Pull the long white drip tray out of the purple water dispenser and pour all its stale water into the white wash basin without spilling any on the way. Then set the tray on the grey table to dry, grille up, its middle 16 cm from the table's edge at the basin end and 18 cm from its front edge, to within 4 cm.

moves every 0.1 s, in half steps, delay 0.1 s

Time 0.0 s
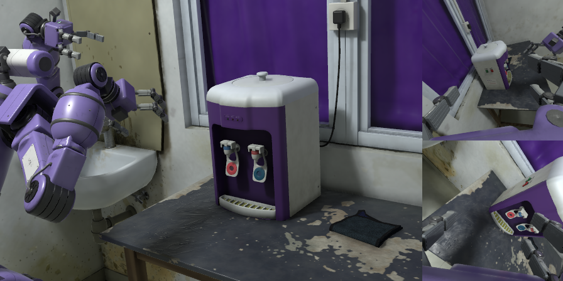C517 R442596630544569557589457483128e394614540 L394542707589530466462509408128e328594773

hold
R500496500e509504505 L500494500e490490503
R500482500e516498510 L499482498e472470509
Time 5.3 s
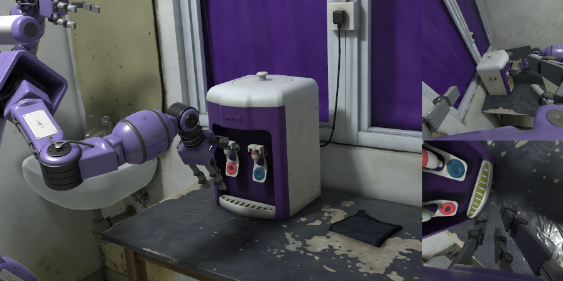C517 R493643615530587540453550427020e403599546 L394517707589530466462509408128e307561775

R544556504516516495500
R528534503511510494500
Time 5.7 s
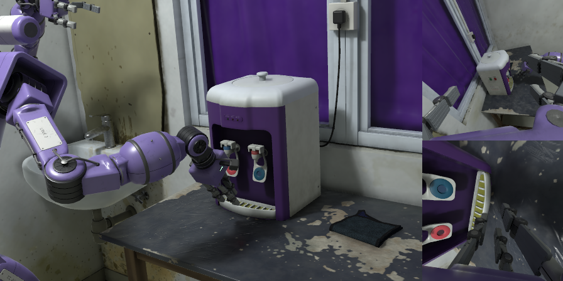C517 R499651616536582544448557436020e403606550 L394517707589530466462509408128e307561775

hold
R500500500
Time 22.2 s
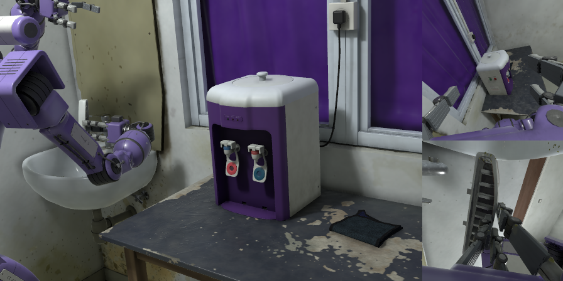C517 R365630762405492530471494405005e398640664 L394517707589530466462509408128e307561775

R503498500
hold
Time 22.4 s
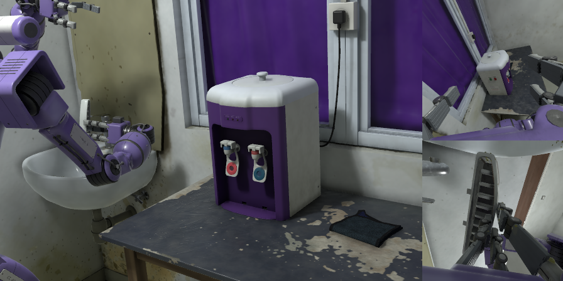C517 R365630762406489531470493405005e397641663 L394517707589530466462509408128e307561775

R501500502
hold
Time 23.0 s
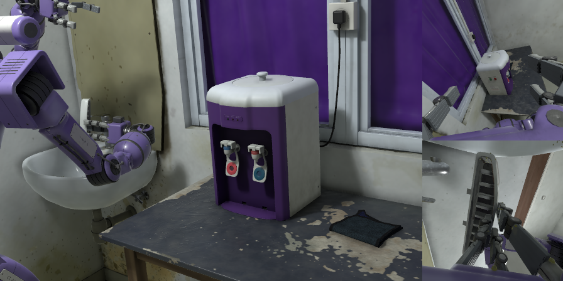C517 R365630763406489531470493405005e397641664 L394517707589530466462509408128e307561775

R507490489505502486500
R514488479505502481500
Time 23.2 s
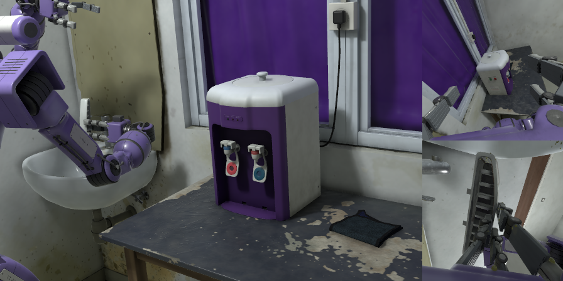C517 R366629762405493532468495405005e398641663 L394517707589530466462509408128e307561775

R523486467507504477500 L500500500
R531484453507506474500
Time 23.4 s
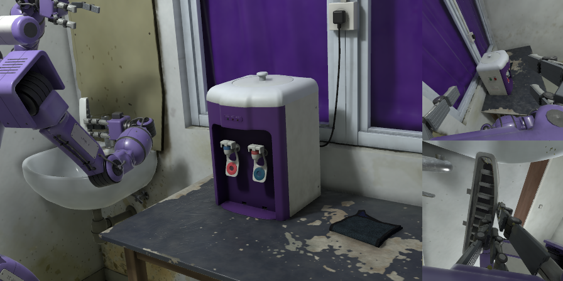C517 R368628759406500533467499406005e400641661 L394517707589530466462509408128e307561775

R540484441508506471500e538502445
R547488430505504471500e540500438
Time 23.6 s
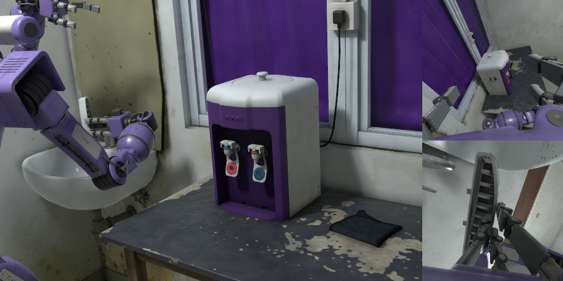C517 R373625751408512536464508407005e406641652 L394517707589530466462509408128e307561775

R552492424503504472500e545496431
R556496418502506470500e546490426
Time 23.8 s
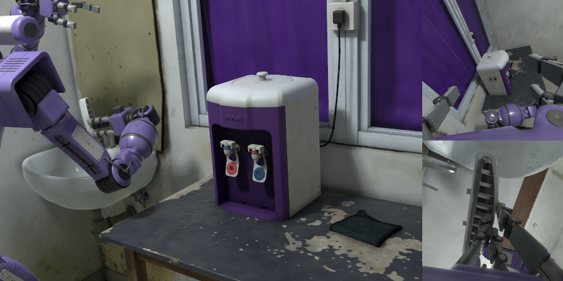C517 R378624743411523539463513408005e411641644 L394517707589530466462509408128e307561775

R556498416501506472500e542486424
R556498416499506470500e539482424
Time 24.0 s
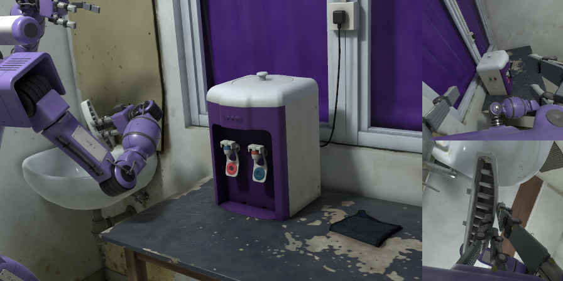C517 R383624736414530541463517409005e414640639 L394517707589530466462509408128e307561775

R556498416498506471500e538478422
R554498417498506471500e535474422
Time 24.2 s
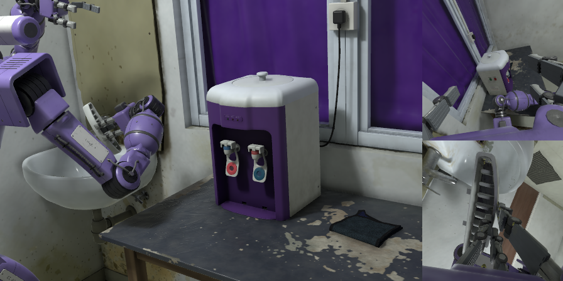C517 R391624724421543544462521410005e420637626 L394517707589530466462509408128e307561775

R554500417495506471500e530470421
R554502417492508471500e526468419
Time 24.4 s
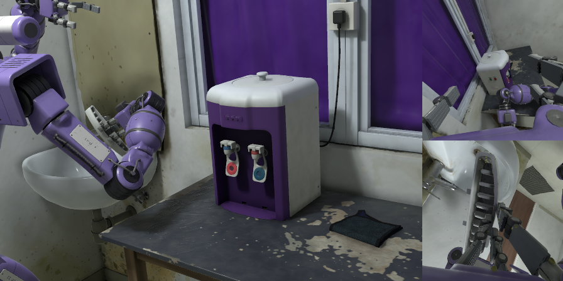C517 R397624714428552545462524411005e423634616 L394517707589530466462509408128e307561775

R554504417492508471500e520468418
R554508417492508471500e514468418
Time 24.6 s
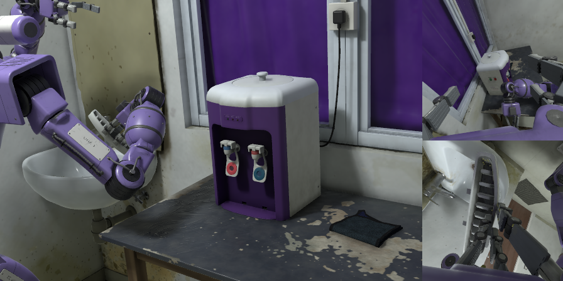C517 R401624707434560546462526411005e424632612 L394517707589530466462509408128e307561775

R554508417491510472500e506466417
R553512415491512472500e499468417
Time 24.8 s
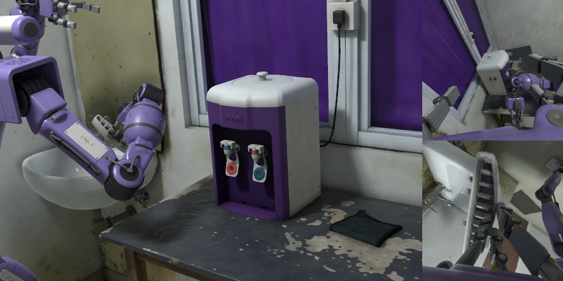C517 R407625698443568546461528412005e426629603 L394517707589530466462509408128e307561775

R553518415489512473500e491470418
R551526417488512471500e483468417
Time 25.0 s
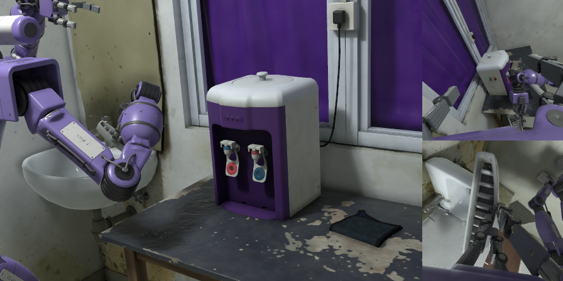C517 R414627686456577546460529413005e425624588 L394517707589530466462509408128e307561775

R553532418488512471500e483446404
R551542417486512473500e474450406
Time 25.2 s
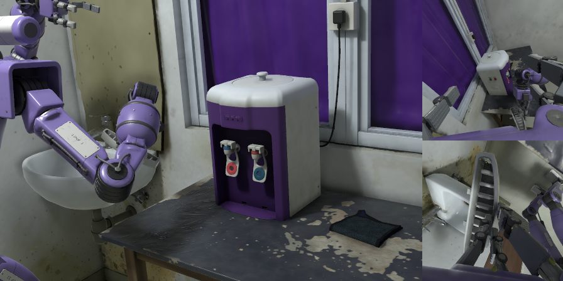C517 R418629679464582545459529413005e424622584 L394517707589530466462509408128e307561775

R551546417485514474500
R550550418485514474500
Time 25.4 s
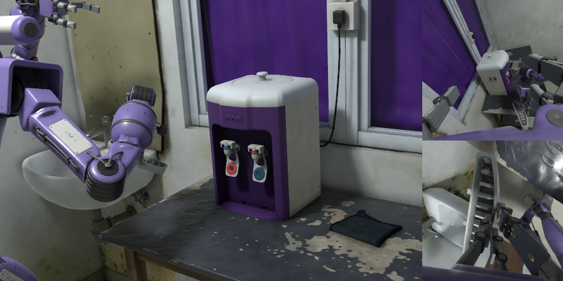C517 R425635668478589540458529414005e418615569 L394517707589530466462509408128e307561775

R550554418483514472500
R550556418483516472500
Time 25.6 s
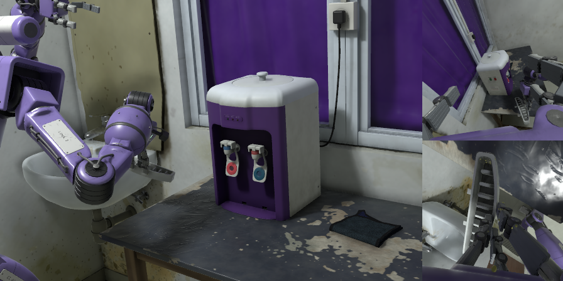C517 R429640661486592537456528414005e415614565 L394517707589530466462509408128e307561775

R550556418483518475500
R550556418486518478500
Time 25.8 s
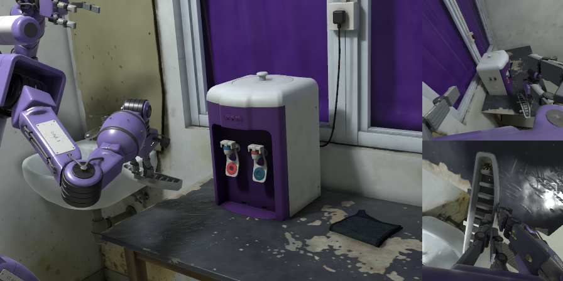C517 R435646651498595532454527415005e409613558 L394517707589530466462509408128e307561775

R548556422485516481500
R543554428489516486500
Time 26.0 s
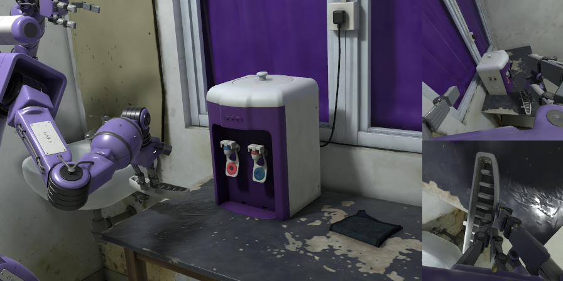C517 R440652643507596526451526417005e402612553 L394517707589530466462509408128e307561775

R538552438494516492500
R531546448499514496500
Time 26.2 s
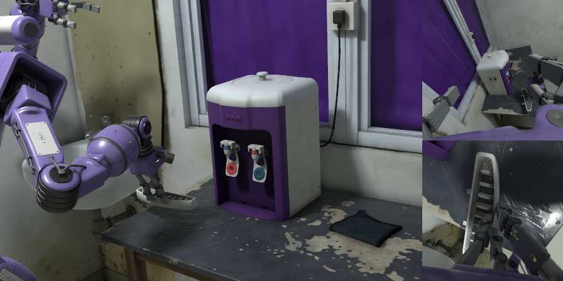C517 R444658635513597522447526419005e397611550 L394517707589530466462509408128e307561775

R523540462500512497500
R514532476
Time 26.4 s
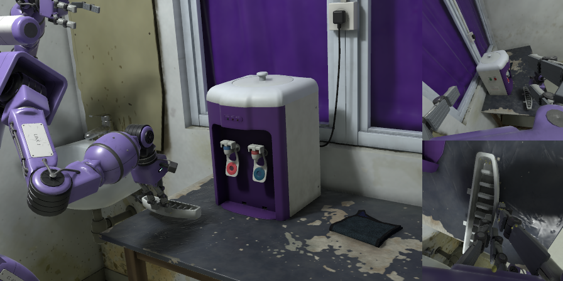C517 R448663629516596521443526422005e390613547 L394517707589530466462509408128e307561775

R507524487500506500500
R503518495
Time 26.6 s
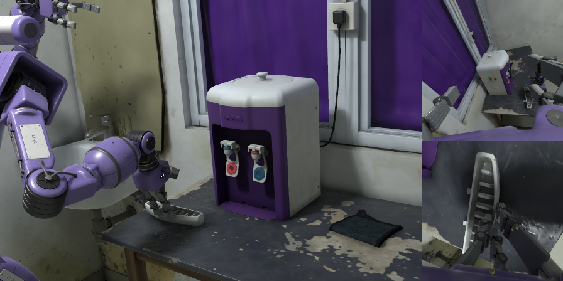C517 R449666628516596521442526423005e389613547 L394517707589530466462509408128e307561775

R500514497
R500510500
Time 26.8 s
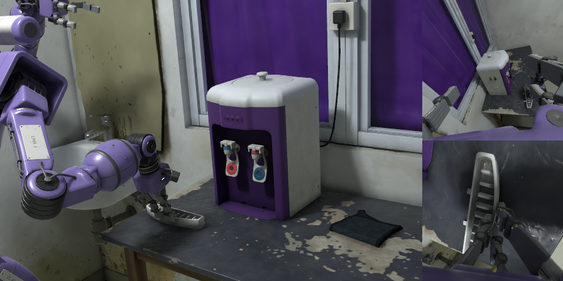C517 R449668627516596521441526424005e388614547 L394517707589530466462509408128e307561775

R500508500
hold
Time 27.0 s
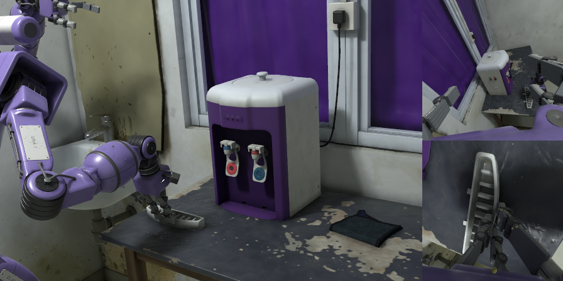C517 R449669627516596521441526424005e388614548 L394517707589530466462509408128e307561775

R498502501
hold
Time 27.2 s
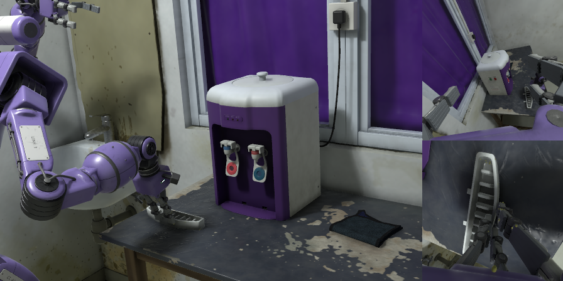C517 R449669627517596521441527424005e388614548 L394517707589530466462509408128e307561775

hold
hold
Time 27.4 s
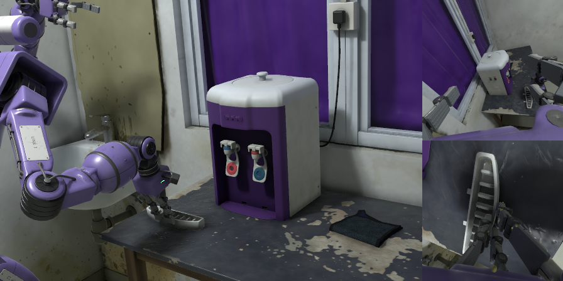C517 R449669627516596521441527424005e388614548 L394517707589530466462509408128e307561775

R500502500500500500514
hold
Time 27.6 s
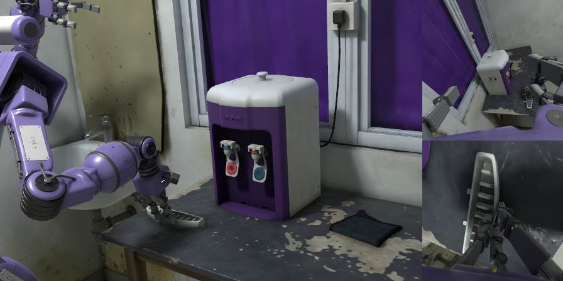C517 R449669627517596521441527424005e388614548 L394517707589530466462509408128e307561775

hold
hold
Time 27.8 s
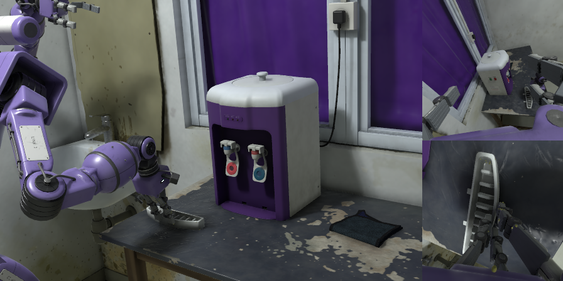C517 R449669627517596521441527424005e388614548 L394517707589530466462509408128e307561775

hold
hold
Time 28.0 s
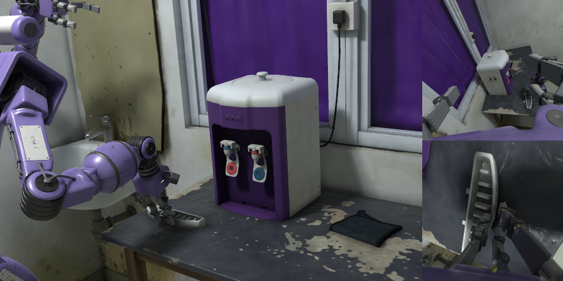C517 R449669627517596521441527424019e388614548 L394517707589530466462509408128e307561775

hold
hold
